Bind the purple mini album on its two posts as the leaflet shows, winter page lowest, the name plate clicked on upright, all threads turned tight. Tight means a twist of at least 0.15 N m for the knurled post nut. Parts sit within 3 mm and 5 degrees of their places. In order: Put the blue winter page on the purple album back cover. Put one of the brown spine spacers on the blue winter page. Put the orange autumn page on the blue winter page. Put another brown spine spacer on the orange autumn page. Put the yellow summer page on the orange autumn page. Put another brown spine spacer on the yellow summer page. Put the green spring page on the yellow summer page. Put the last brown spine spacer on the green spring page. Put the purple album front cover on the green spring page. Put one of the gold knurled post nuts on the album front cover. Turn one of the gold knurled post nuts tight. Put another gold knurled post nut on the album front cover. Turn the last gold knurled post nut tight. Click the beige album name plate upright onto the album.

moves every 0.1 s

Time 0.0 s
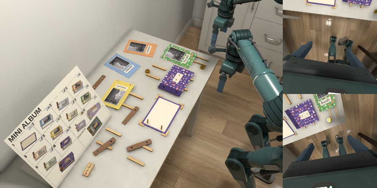C550 R594723528500600500559500581110e663679554 L585712447500600500558500581110e598657373

hold
hold
L497500500501501501500
L492500501503501503500
L487500502505502505500e503502493
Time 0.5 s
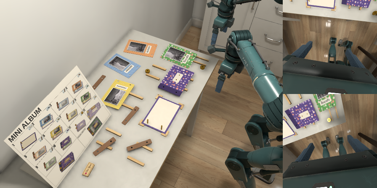C550 R594723528500600500559500581110e663679554 L583712447497600503559500580110e598658372

L482499502507503507500e506501490
L477497502509505510500e507503487
L472496502510506512500e507506485
L468494502511508514500e507508483
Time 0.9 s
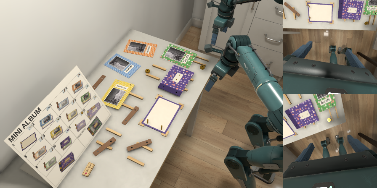C550 R594723528500600500559500581110e663679554 L573711448483597516566499575110e600659367

L464491502512509517500e508510481
L461488502512511521500e508512480
L460485501512513524500e508516478
L460481500511515526500e508517478
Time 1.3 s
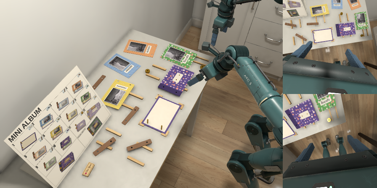C550 R594723528500600500559500581110e663679554 L556706449460583538577509563110e604664359

L461478500510516529500e508519478
L463474500509517532500e507523479
L469472502507518535500e506526480
L475469504505520539500e504528482
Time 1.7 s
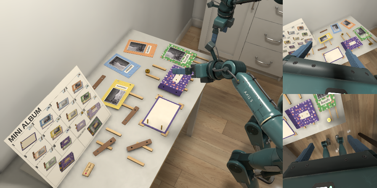C550 R594723528500600500559500581110e663680554 L542694449439553559580541545110e606674350

L483467507504520542500e502529484
L492465509503521544500e499532487
L503464512501520546500e497531490
L513463514500519549500e496529493
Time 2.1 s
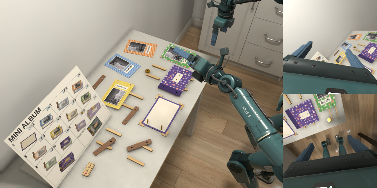C550 R594723528500600500559500581110e663679554 L540679453440510579547584526110e607686344

L523466515500518550500e495528495
L533471515499518550500
L541477515498518549500
L547485514498518548500
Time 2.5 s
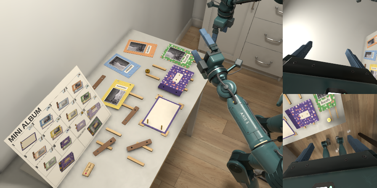C550 R594723528500600500559500581110e663679554 L555668460469477592484597519110e604696343

L552495514497518549500
L554506512495518548500e491513504
L555518510494519547500e490513504
L554529507492520546500e490511506
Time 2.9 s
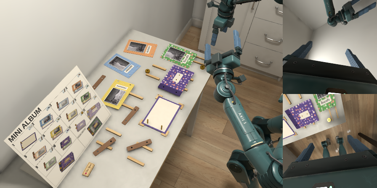C550 R594723528500600500559500581110e663679554 L578672465513478597430567524110e601702345

L550539504491520545500e491508505
L545548500490520544500e490506507
L537554496489521543500e490506508
L528558492487521541500e489506509
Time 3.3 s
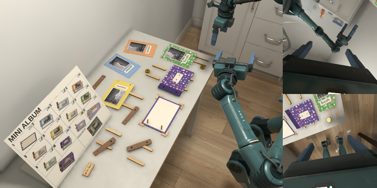C550 R594723528500600500559500581110e663680554 L596693465545512589411518542110e597705347

L519560487485521539500e488505510
L510559483484520536500e489504510
Re500499500 L501557479483520535500e491497508
Re500500499 L493553476483519533500e492494508
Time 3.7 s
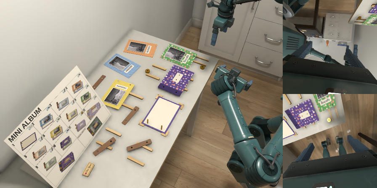C550 R594723528500600500559500581110e663679554 L599715458550552569424488564110e593706351

L485552472481519534500e492494508
L478551467478520535500e492494509
L475536469480516528500e493494508
Re500500499 L476526472482512522500e494494507
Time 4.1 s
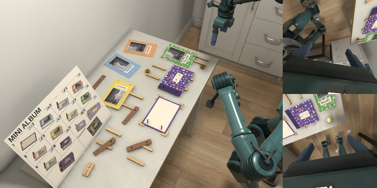C550 R594723528500600500559500581110e663679554 L592732447535584541448481583110e590704354

L475519474483510520500e495494506
L475514475484509518500e495495506
L477510478485507516500e496494505
L480506480487505513500e497495504
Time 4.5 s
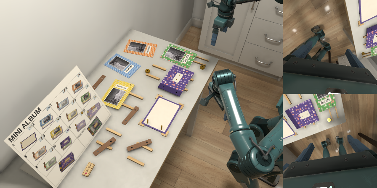C550 R594723528500600500559500581110e663679554 L580739435513598514465491593110e588702356

L483503483489505511500e498496502
L485501486491504509500e498496503
L489500489493502507500
L493500493495501504500
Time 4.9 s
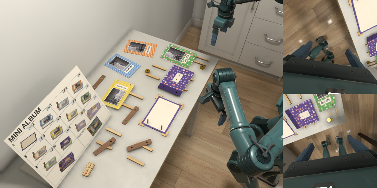C550 R594723528500600500559500581110e663679554 L575740430501600502470499595110e588700357

L496500496497501502500
hold
hold
R500500501500500500481
R502502507500502500500
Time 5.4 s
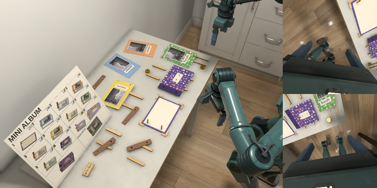C550 R594723528500600500559500581110e663679554 L574740429500600500470500595110e587700357

R505506516500504500500
R509512529500506500500
R512516540500509500500
R514521545500510500500
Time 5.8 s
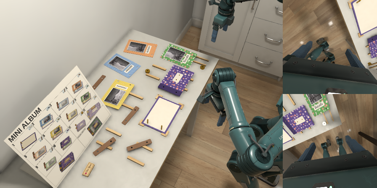C550 R597727539500600500566500575094e669682560 L574740429500600500470500595110e587700357

R514524544500510500500
R513529541500509500500
R512532540500509500500
R512535538500508500500
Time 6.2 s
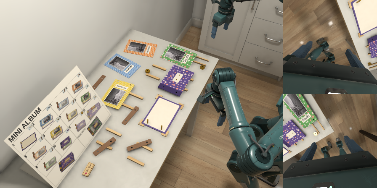C550 R602739557500600500576500565091e677688567 L574740429500600500470500595110e587700357

R512538537501508500500
R511540535501508500500
R510541534500508500500
R510542532500507500500
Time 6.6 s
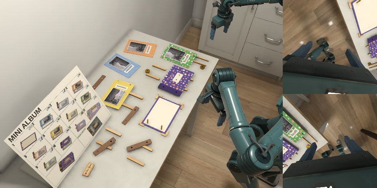C550 R607756572500600500583500556091e682697571 L574740429500600500470500595110e587700357

R509540529500506500500
R507530521500505500500
R505519515501504500500
R502508507
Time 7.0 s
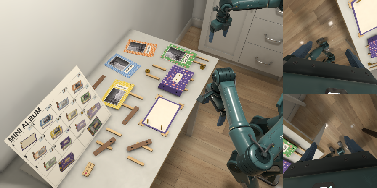C550 R610769582500600500587500549091e683704573 L574740429500600500470500595110e587700357

hold
hold
hold
B502501502
B509503507
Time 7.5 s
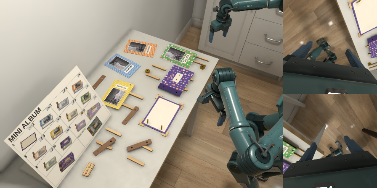C550 R610770582500600500587500549091e683704573 L574740429500600500470500595110e587700357

B520507515
R498501500 B531511523
B540514531
B547517537
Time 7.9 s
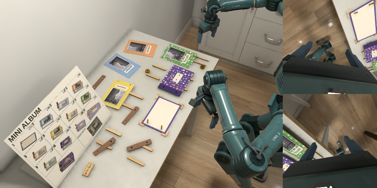C550 R589770580500600500584500554091e663704576 L563739425500600500464500593110e581700354

B554520542
B559522546
B562524548
B563524549
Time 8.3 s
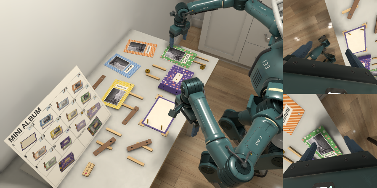C550 R547770572500600500576500565091e621704577 L542740415500600500452500588110e569700347

B564525550
B563524549
B559522546
B552519541
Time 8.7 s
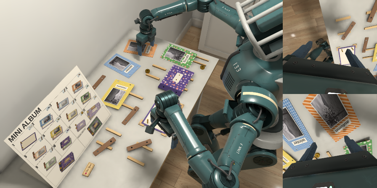C550 R507770559500600500567500574091e575704573 L522740403500600500441500581110e557700337

B546517536
B538514530
B529511523
B519507515
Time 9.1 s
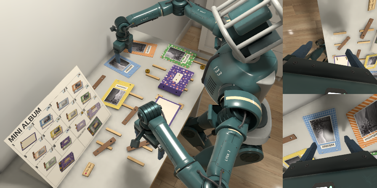C550 R476770544500600500559500581091e547704566 L508740390501600500433500574110e551700330

B509503507
hold
hold
hold
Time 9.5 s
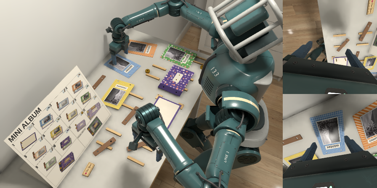C550 R473770542500600500558500582091e543704565 L506739389500600500432500573110e550700329

hold
hold
hold
R502500501
R504500502
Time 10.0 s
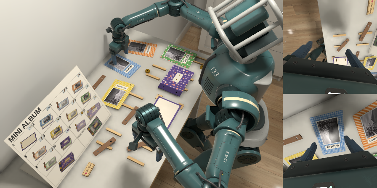C550 R473770542500600500558500582091e543704565 L506740389500600500432500573110e550700329

R507500503500501500500
R508500503
R507500503
R505499502500501500500
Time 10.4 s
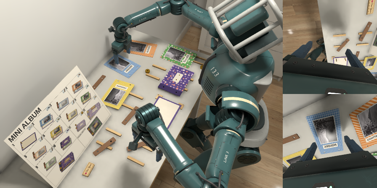C550 R476770544500600500558500581091e546703568 L506740389500600500432500573110e550700329

hold
R501500501
hold
hold
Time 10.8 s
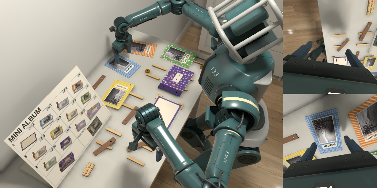C550 R477770544500600500559500581091e547703569 L506740389500600500432500573110e550700329

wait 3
R498505498
R496511497
R494518496
R494521496
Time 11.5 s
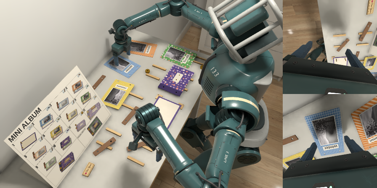C550 R475774543500600500559500581091e545706567 L506740389500600500432500573110e550700329

R496519497
R498516499
R499511500
R499508500
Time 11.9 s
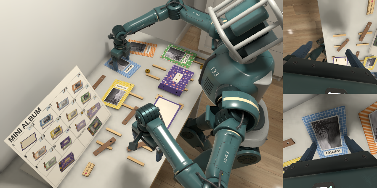C550 R474781542500600500559500581091e543709565 L506740389500600500432500573110e550700329

hold
hold
R501501500499500500460
R501501500500500500460
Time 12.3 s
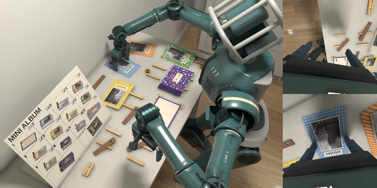C550 R474782542500600500559501581090e543709565 L506740388500600500432500573110e550700329

R500501500500500500460
R500501499500500500460
R500501500500500500490
R500501500500500500490
R500501500500500500490
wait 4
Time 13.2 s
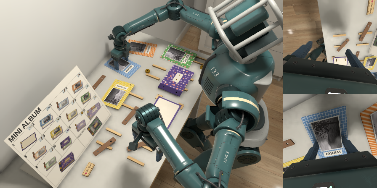C550 R474782542500600500559500581075e543709565 L506740388500600500432500573110e550700329

R500494500
R500486499
R503476495500503500500
R508472488500506500500
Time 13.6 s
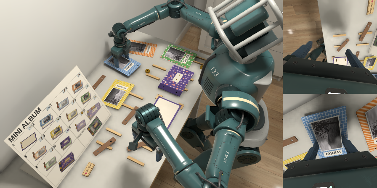C550 R475775541500600500562500579075e544707566 L506740389500600500432500573110e550700329

R516476476500512500500
R523483466499518500500
R527488460499521500500e504488503
R529490457499522500500
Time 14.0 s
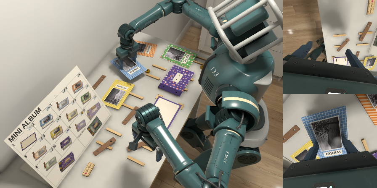C550 R483768529499600500577501564075e546702568 L506740389500600500432500573110e550700329

R530492455499523499500
R531494455500524499500
R530496456500523499500
R530497456499523500500
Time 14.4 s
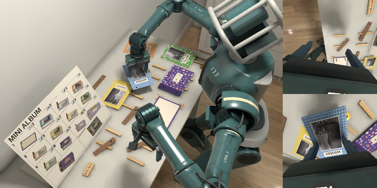C550 R498766508500600500595500531075e544699566 L506740388500600500432500573110e550700329

R529498457499523500500
R530500456499523500500e486493482
R530502456500523499500
R530503455500524499500
